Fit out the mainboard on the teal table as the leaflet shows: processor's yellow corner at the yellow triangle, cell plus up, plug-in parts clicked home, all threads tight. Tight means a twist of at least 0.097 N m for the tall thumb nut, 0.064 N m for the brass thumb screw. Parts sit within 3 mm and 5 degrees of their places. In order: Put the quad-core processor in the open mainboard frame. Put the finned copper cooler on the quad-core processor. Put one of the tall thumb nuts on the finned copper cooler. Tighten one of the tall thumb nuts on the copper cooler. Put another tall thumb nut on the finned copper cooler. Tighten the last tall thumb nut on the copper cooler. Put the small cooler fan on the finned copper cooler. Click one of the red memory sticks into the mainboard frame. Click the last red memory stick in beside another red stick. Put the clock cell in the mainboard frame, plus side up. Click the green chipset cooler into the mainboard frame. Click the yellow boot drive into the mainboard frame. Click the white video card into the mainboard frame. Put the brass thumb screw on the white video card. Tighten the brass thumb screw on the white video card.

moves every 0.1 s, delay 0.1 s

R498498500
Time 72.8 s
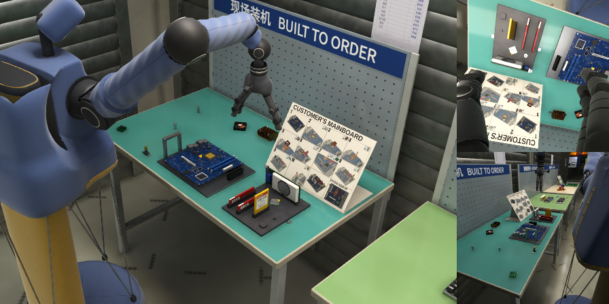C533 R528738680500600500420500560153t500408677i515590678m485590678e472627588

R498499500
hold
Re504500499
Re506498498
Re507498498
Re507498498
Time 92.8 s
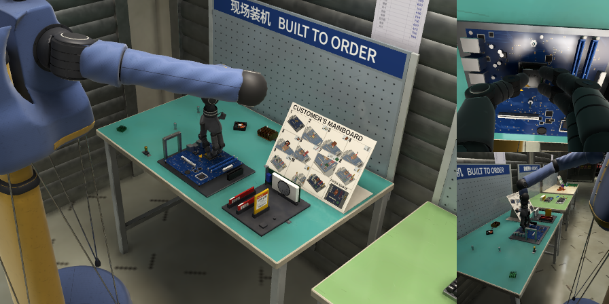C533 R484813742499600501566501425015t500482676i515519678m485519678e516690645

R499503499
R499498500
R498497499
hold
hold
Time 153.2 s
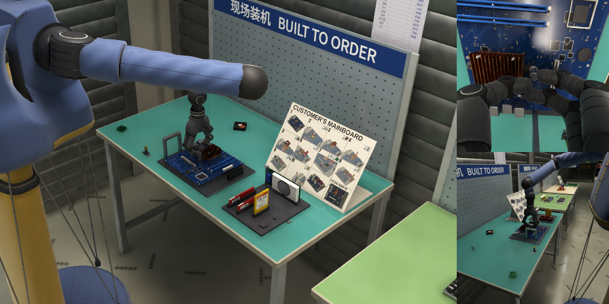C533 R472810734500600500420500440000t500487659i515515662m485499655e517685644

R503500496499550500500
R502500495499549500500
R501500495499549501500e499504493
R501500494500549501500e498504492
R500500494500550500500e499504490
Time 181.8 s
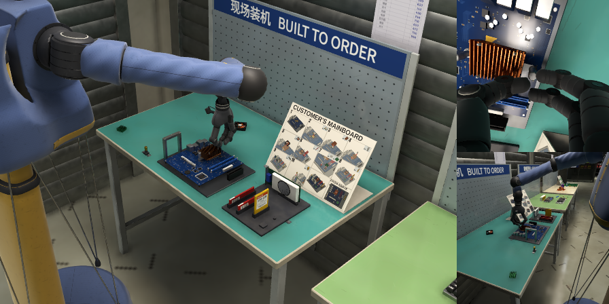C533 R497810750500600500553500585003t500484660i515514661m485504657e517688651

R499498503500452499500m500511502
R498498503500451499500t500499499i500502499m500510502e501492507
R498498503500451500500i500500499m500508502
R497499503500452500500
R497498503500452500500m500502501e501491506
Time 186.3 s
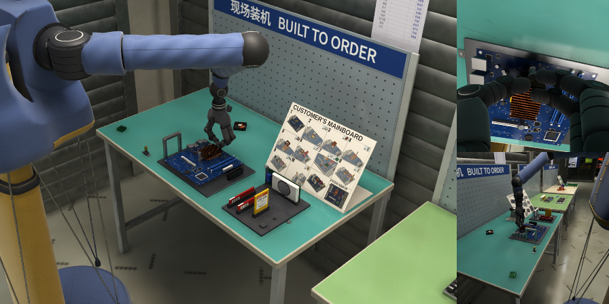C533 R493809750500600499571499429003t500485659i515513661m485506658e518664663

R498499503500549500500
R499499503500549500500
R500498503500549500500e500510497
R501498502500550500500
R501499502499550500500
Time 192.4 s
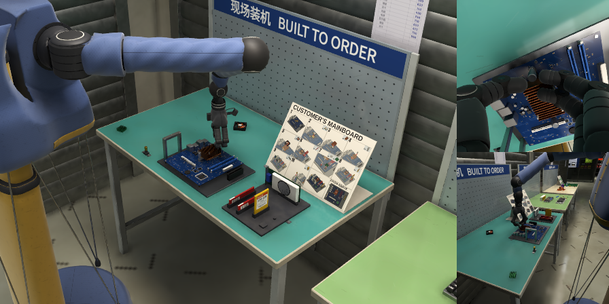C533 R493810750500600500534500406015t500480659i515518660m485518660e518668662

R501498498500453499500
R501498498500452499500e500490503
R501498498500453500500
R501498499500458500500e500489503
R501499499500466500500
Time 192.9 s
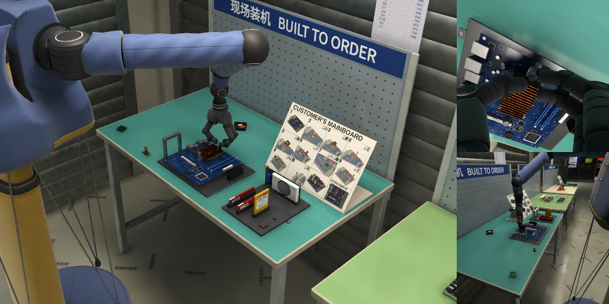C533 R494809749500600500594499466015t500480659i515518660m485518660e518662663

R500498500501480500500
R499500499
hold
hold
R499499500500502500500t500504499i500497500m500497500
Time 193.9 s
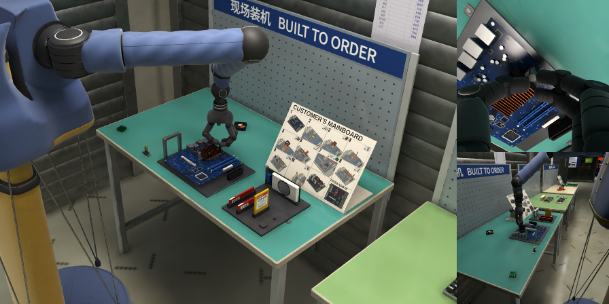C533 R495810749500600500599500487006t500484659i515513660m485512660e518661665

Rt500500499i500499500m500500499
R498499500500503500500t500503499i500498499m500500499
R497498500500515500500t500506498i500495498m500498499
R497498500500528500500t500507497i500494497m500496498
R496498501500539500500t500506497m500497499
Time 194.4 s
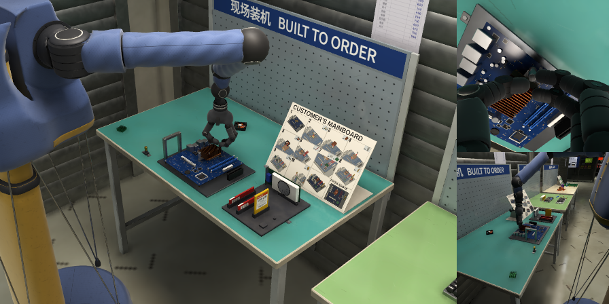C533 R494810749500600500596500472004t500484659i515513661m485509659e518661664

R496498502500546500500m500498499e500512497
R497498503500549500500e500511497
R498498503499550500500
R498498503499549500500
R499499503500550500500
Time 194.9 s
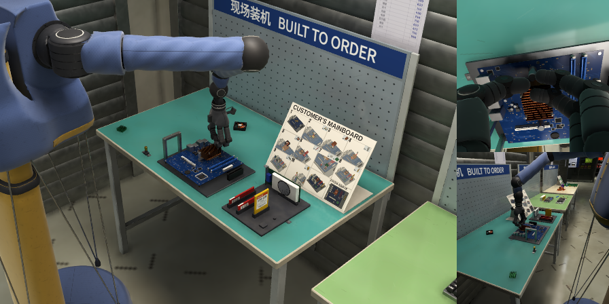C533 R493810750500600499541499409003t500484659i515513661m485506658e518667662

R500499503500550500500e500511495
R501498503500550500500
R501498503499549500500
R502498503499549500500e499512498
R503499502500549500500
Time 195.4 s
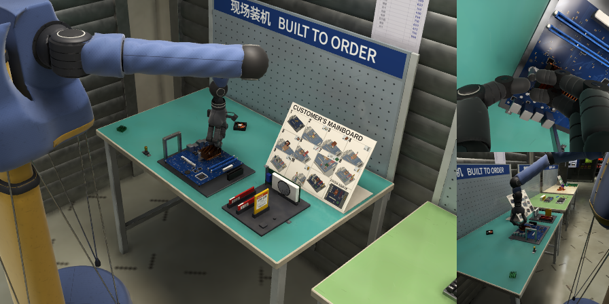C533 R492810752499600499452499412003t500484659i515513661m485506658e518674660

R503499501500550500500e500509494
R503499500500550500500t500506497i500491496m500499500
R503498501499549500500
R503498500499550500500
R503499500500549500500e499509495
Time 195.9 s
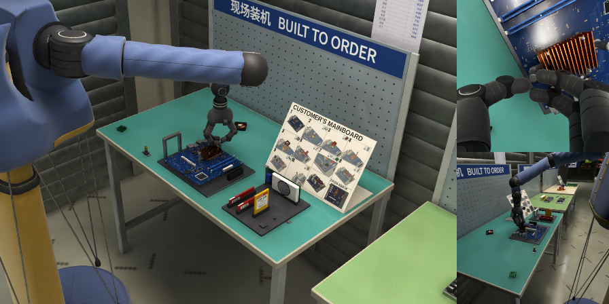C533 R494810753499600500401499485002t500486659i515514661m485505658e517679658

R503499499500549500500
R503499499500549500500
R502499498500549500500
R502499498500550500500e499508494
R502499498500549500500
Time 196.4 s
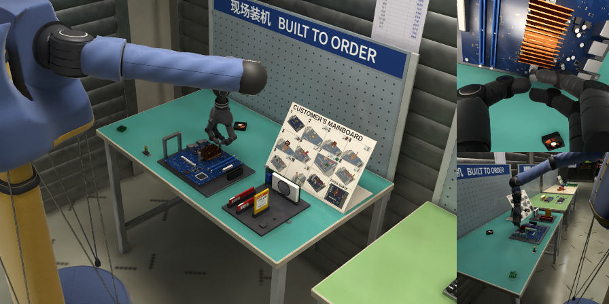C533 R496810753500600501428499569001t500486659i515514662m485505658e517685655

R502499498500549500500
R501499497500550500500e499508493
R501499497499550501500
R501499497499549501500
R500498497500549500500
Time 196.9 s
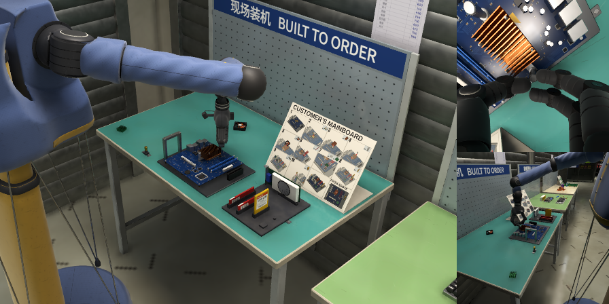C533 R496810751499600500511500599002t500485659i515514662m485505658e516688652

R499498497500550500500e499506493
R499499497500546500500e500499498
R499499498499539500500e501493503
R499498498499528500500
R500498499500513500500
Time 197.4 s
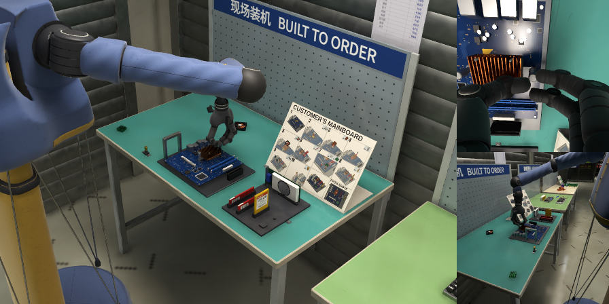C533 R496810750500600500580500561002t500485659i515513662m485505658e516690650

hold
hold
R499498500500500500500
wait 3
R499498500500500500500
hold
hold
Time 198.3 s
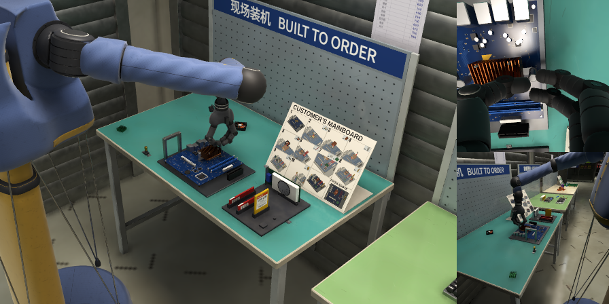C533 R496810750499600500584500555002t500485659i515513662m485505658e516690650

hold
R500498500500494499500t500505497i500494497
R501499500500486499500t500502499i500498499
R501499501500475499500t500499500i500501500m500501500
R501499501500466500500t500498500i500503500m500502500
R501499502501458500500t500496500i500504500m500504500e501493503
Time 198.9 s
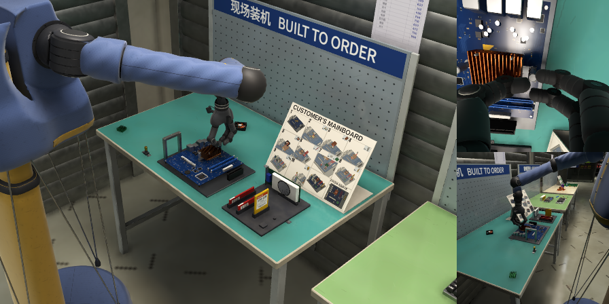C533 R496810750500600500566500575003t500484659i515513661m485506658e516689651

R500498503501453499500t500495500i500505500m500510501
R498498503500452499500t500497499i500503499
R498498503500451500500t500499499m500507502e501493506
R498498503500452500500m500504501
R497498502500452499500t500501500e501492506
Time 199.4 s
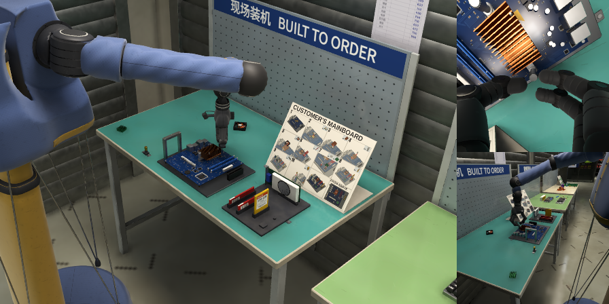C533 R497810752500600500485500599014t500480659i515518661m485516659e517685653

R497498503501452499500
R497499503501451500500e501491506
R497499501500450500500
R496498502500450499500
R496498501500450499500e501491505
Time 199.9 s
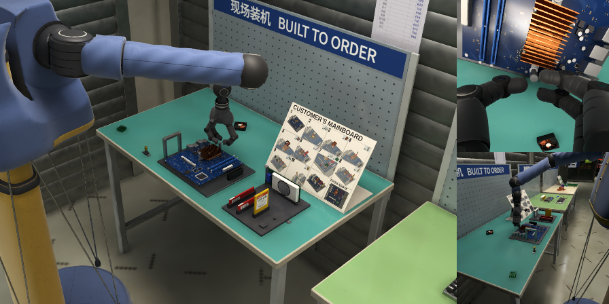C533 R496810753499600500413499549014t500481659i515518661m485517660e517680656

R496498500500449499500e501488506
R495498500500449500500e500491507
R495498500500450500500e500492506
R495499499500451500500e500492506
R496499498501449499500e500491505
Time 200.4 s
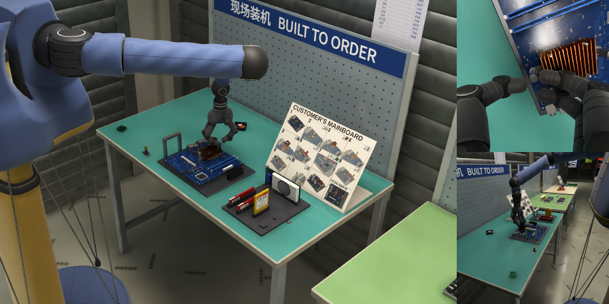C533 R494810753499600499409499458014t500481659i515518661m485517660e518674660

R497498498501449499500e501488502
R496499497500450500500
R497498497500450500500
R498498497500450500500e500489504
R498498497501451500500
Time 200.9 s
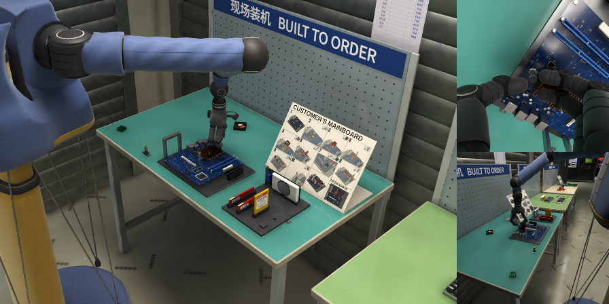C533 R493810752500600499480499402014t500481659i515518661m485517660e518669663

R498498497501451499500
R499499496500451499500e500488505
R500498498500451500500e500487506
R500498498500452500500
R501498498501452500500
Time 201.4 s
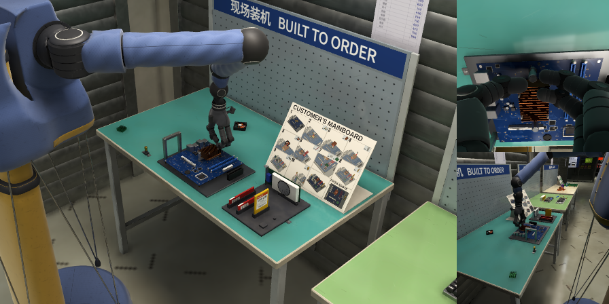C533 R493810750500600499566500424014t500481659i515518661m485517660e518662665

R501499497500453499500
R501498499501459499500e500503498
R501498500500468500500
R500499499500482500500
hold
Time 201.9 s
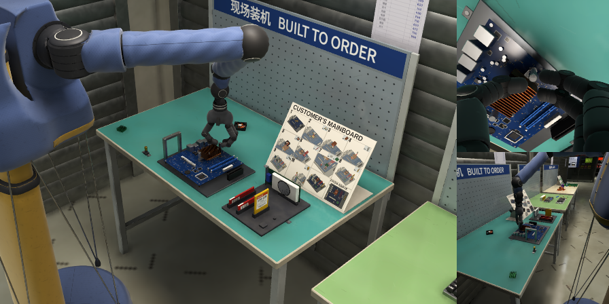C533 R495810750500600500599500487014t500481659i515518661m485517660e518660666

R498499499500499500500
hold
hold
R498499499500502500500t500505500i500495500m500496501
R498499499500504500500i500494500
Rt500505500m500495500
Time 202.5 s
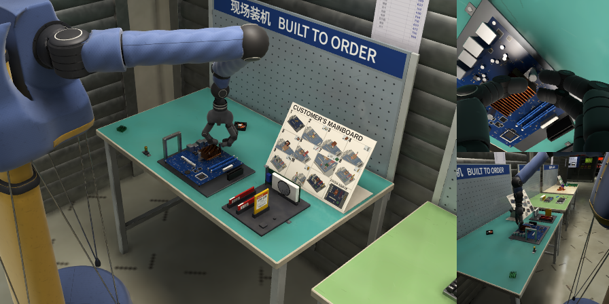C533 R495810749500600500599500488013t500482659i515517661m485517660e518659665

R499499500t500504500i500494500m500495500
Rt500499500i500499499m500495500
Rm500495500
Rt500504497i500495497m500498498
Rt500511493i500490494m500494495
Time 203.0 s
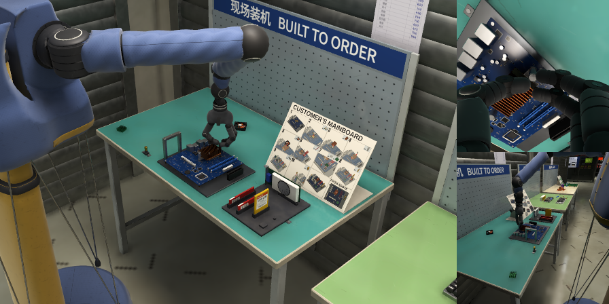C533 R495810749500600500599500486004t500485659i515513661m485509660e518659665

R498498500500501500500t500513492i500488494m500493495
R498498500500504500500t500511493i500489494m500495497
R498498500500516500500t500512493i500487494
R498498501500529500500m500499500
R497499501500540500500t500513492i500486493m500498500
